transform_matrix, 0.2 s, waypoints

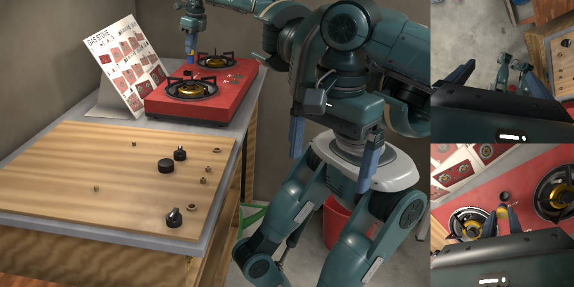R 103 -689 180, 9 -12 -99, -81 -58 0, 24. L 315 272 269, 0 0 -100, 22 -98 0, 110. Base. Camera 699 643 586, -41 -78 -48, -89 46 0
right matrix: 0.576 -0.812 0.090 0.103 -0.803 -0.583 -0.121 -0.689 0.151 -0.003 -0.989 0.180; gripper: 0.024
left matrix: 0.976 0.216 0.000 0.315 0.216 -0.976 -0.003 0.272 -0.001 0.003 -1.000 0.269; gripper: 0.110
base: 0.000 0.000 0.000

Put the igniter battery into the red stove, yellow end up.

right matrix: 0.577 -0.812 0.090 0.103 -0.802 -0.584 -0.129 -0.698 0.157 0.002 -0.988 0.165; gripper: 0.000
